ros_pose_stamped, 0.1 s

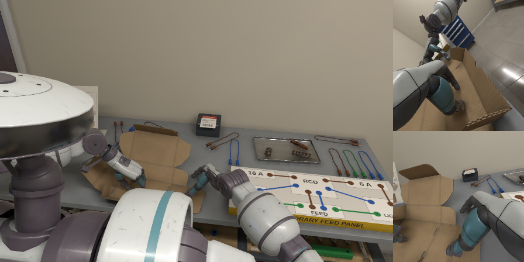R 693 -169 891, 8 69 -72, 99 -11 0, 70, tips 22 -3 153, 21 119 155, 9 54 93. L 650 50 883, 22 -3 -97, 8 100 -2, 18, tips 20 -32 152, 23 -85 154, 9 -54 88. Base. Camera -223 -279 1711, 85 9 -53, 12 -99 3
right_pose: {position: {x: 0.6926, y: -0.1695, z: 0.8914}, orientation: {x: -0.691, y: -0.617, z: -0.283, w: 0.250}}
right_gripper: {position: 0.0697}
right_thumb: {thumb_x: 0.0217, thumb_y: -0.0034, thumb_z: 0.1529}
right_index: {index_x: 0.0212, index_y: 0.1192, index_z: 0.1547}
right_middle: {middle_x: 0.0088, middle_y: 0.0542, middle_z: 0.0927}
left_pose: {position: {x: 0.6496, y: 0.0501, z: 0.8835}, orientation: {x: 0.038, y: 0.993, z: -0.013, w: 0.111}}
left_gripper: {position: 0.0176}
left_thumb: {thumb_x: 0.0200, thumb_y: -0.0316, thumb_z: 0.1525}
left_index: {index_x: 0.0226, index_y: -0.0847, index_z: 0.1544}
left_middle: {middle_x: 0.0086, middle_y: -0.0544, middle_z: 0.0884}
base: {forward: 0.0000, left: 0.0000, turn_left: 0.000}

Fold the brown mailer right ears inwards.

right_pose: {position: {x: 0.6930, y: -0.1468, z: 0.8881}, orientation: {x: -0.693, y: -0.615, z: -0.279, w: 0.252}}
right_gripper: {position: 0.0695}
right_thumb: {thumb_x: 0.0224, thumb_y: -0.0028, thumb_z: 0.1528}
right_index: {index_x: 0.0213, index_y: 0.1194, index_z: 0.1545}
right_middle: {middle_x: 0.0088, middle_y: 0.0542, middle_z: 0.0928}
left_pose: {position: {x: 0.6499, y: 0.0526, z: 0.8659}, orientation: {x: 0.041, y: 0.994, z: -0.009, w: 0.105}}
left_gripper: {position: 0.0183}
left_thumb: {thumb_x: 0.0210, thumb_y: -0.0311, thumb_z: 0.1530}
left_index: {index_x: 0.0225, index_y: -0.0856, index_z: 0.1548}
left_middle: {middle_x: 0.0086, middle_y: -0.0544, middle_z: 0.0873}
base: {forward: 0.0000, left: 0.0001, turn_left: 0.000}
